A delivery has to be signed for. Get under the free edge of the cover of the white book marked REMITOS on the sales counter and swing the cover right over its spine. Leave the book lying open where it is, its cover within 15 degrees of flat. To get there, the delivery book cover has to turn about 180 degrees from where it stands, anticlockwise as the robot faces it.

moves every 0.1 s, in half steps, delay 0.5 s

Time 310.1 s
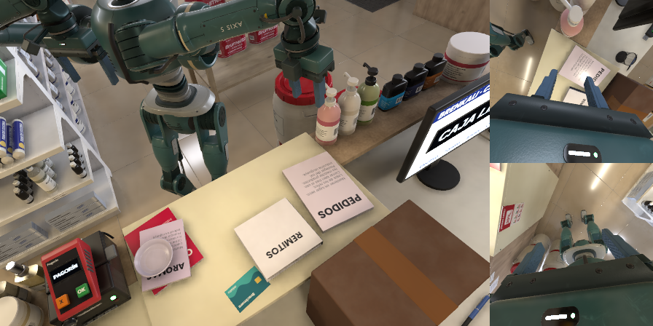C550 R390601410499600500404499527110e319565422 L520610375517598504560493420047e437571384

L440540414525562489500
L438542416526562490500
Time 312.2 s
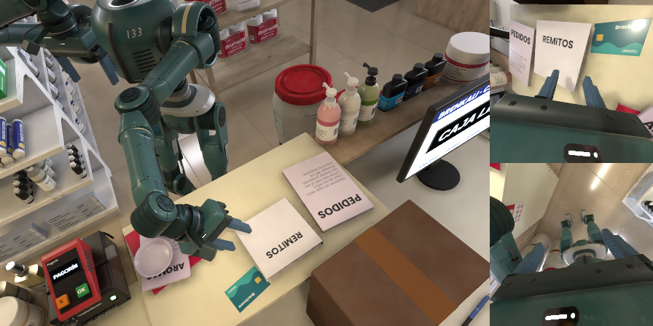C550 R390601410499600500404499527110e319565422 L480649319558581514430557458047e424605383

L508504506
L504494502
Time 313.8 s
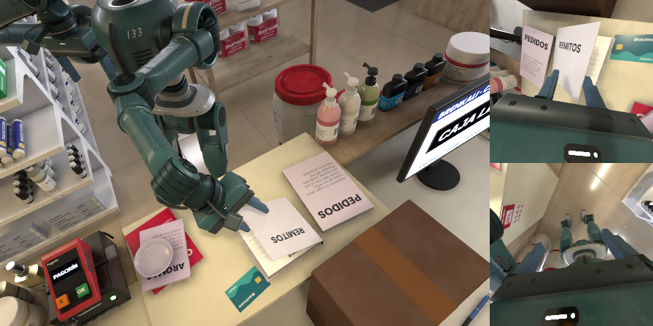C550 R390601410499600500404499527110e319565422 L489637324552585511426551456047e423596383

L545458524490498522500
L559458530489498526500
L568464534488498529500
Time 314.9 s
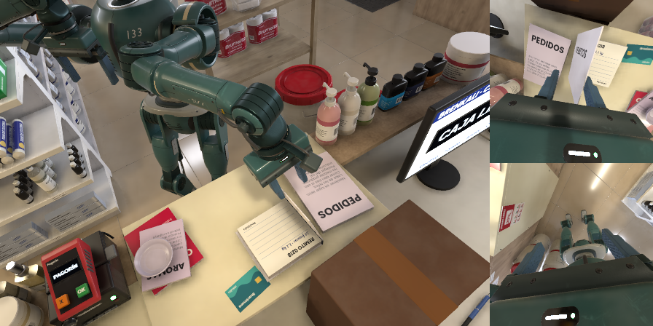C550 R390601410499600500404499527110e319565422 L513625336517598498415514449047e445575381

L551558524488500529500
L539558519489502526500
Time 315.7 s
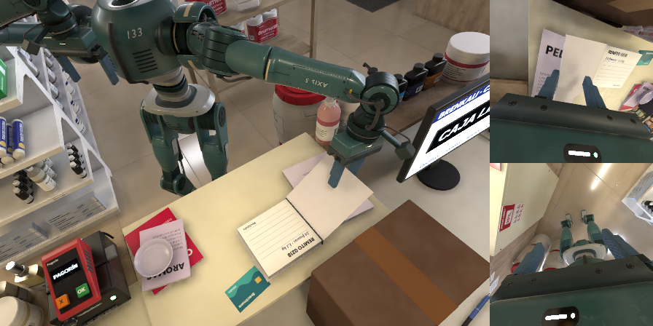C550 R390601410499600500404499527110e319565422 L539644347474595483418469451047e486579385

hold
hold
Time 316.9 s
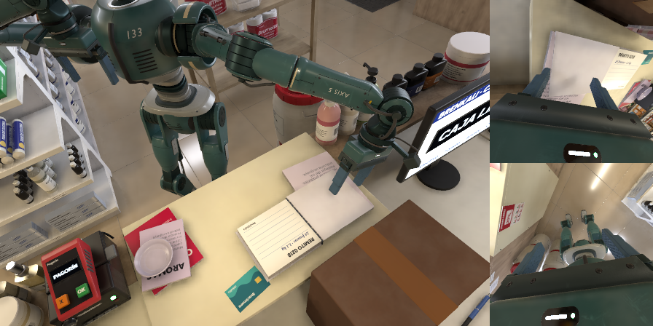C550 R390601410499600500404499527110e319565422 L541652348466592480421461452086e492583386

L501454501
L496434498
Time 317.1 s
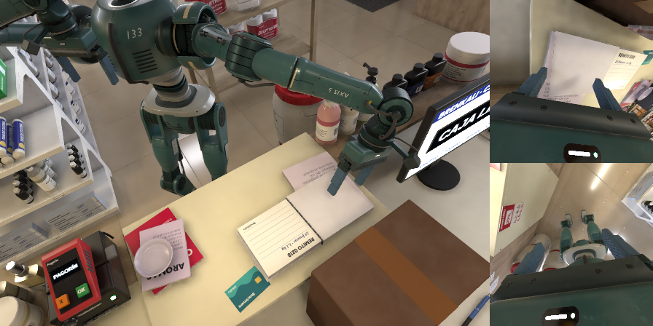C550 R390601410499600500404499527110e319565422 L541652348466592480421461452088e492583386

L490420495
L485416492
L485426492
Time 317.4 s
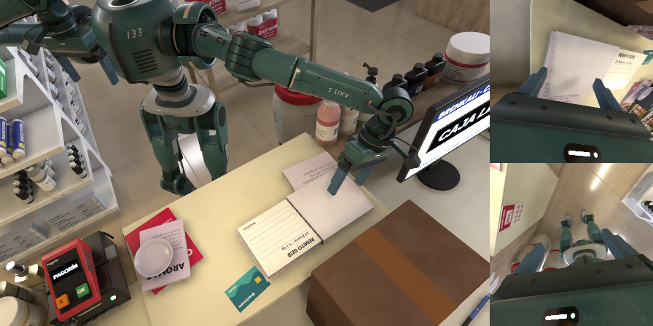C550 R390601410499600500404499527110e319565422 L541651348466592480421461452088e492582386

L488442492
L492464494
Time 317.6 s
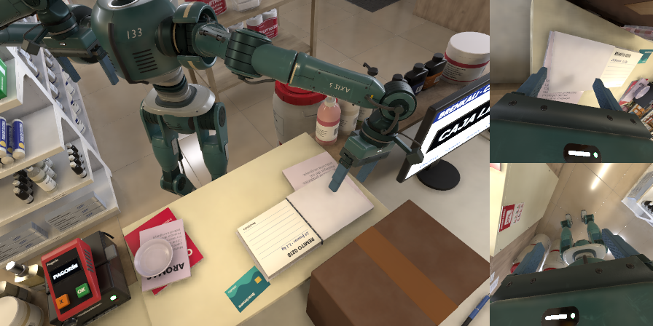C550 R390601410499600500404499527110e319565422 L541645349466592480421461452088e491578387

hold
hold
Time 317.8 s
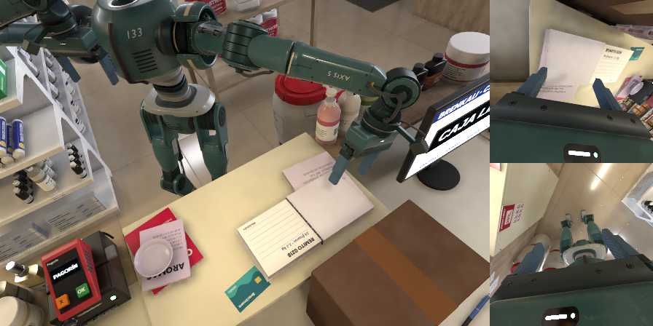C550 R390601410499600500404499527110e319565422 L540636348466592480421461452088e489574388

hold
L501500501
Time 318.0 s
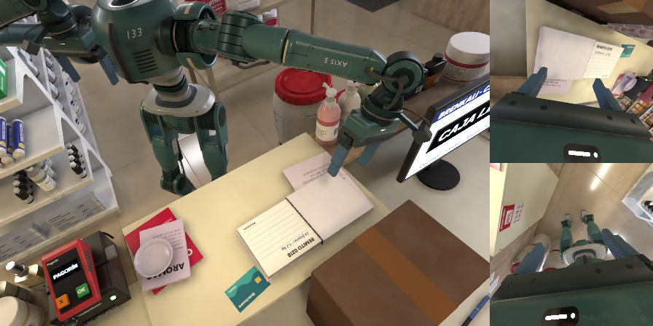C550 R390601410499600500404499527110e319565422 L538629347467592480421461452088e488571389

hold
hold
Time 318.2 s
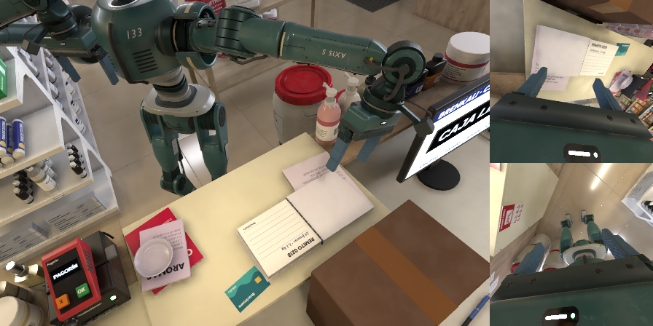C550 R390601410499600500404499527110e319565422 L538626346466592480421461452088e488571389

hold
hold
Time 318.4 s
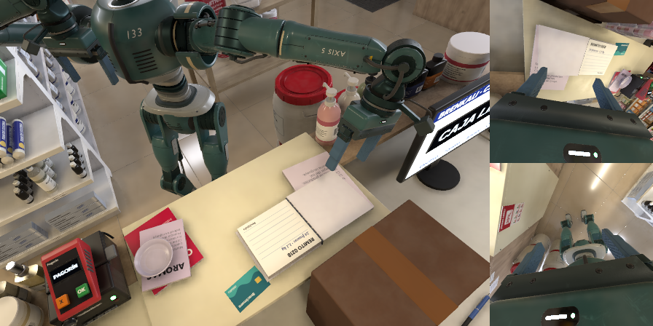C550 R390601410499600500404499527110e319565422 L538626346466592480421461452088e488571389

hold
hold
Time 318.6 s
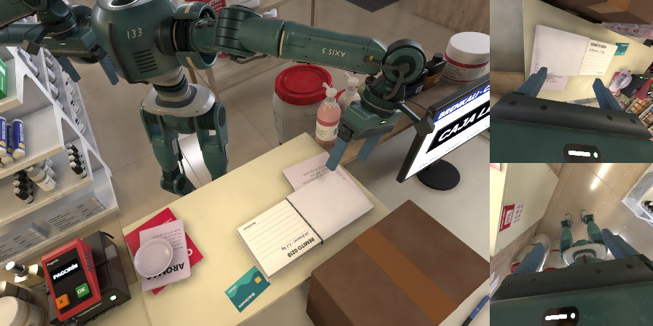C550 R390601410499600500404499527110e319565422 L538626347466592480421461452088e488571389

hold
hold
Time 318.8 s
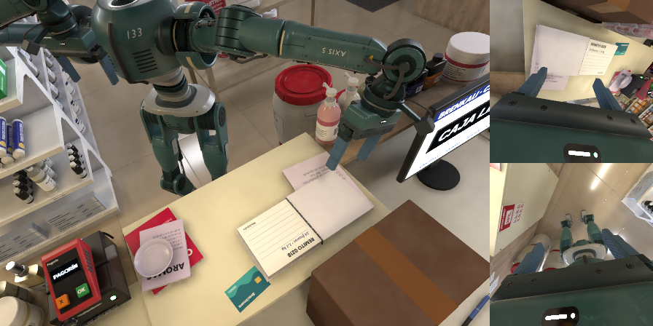C550 R390601410499600500404499527110e319565422 L538626347466592480421461452088e488571389

hold
hold
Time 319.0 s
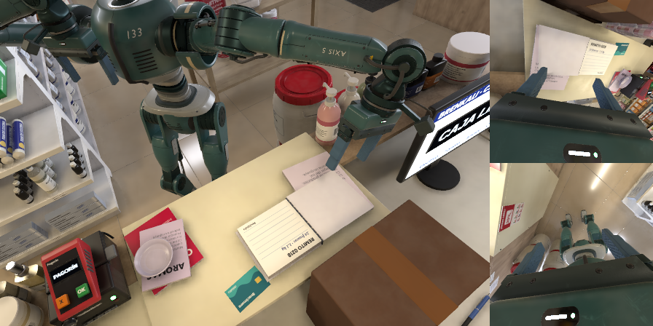C550 R390601410499600500404499527110e319565422 L538626347466592480421461452088e488571389

done
